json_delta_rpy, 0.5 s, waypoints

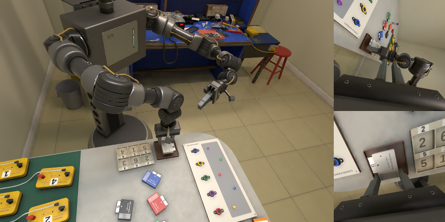R 535 -129 39, 1 0 -100, -64 -77 0, 49. L 596 39 206, -11 -95 -30, -6 -30 95, 14. Camera 785 -562 801, -35 58 -74, 79 60 9

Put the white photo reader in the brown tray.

{"right": {"position": {"x": -1.1, "y": 0.7, "z": -21.7}, "rotation": {"roll": 0.3, "pitch": 0.0, "yaw": 0.2}, "grip": 0.54}, "left": {"position": {"x": 0.0, "y": -0.3, "z": -0.1}}}
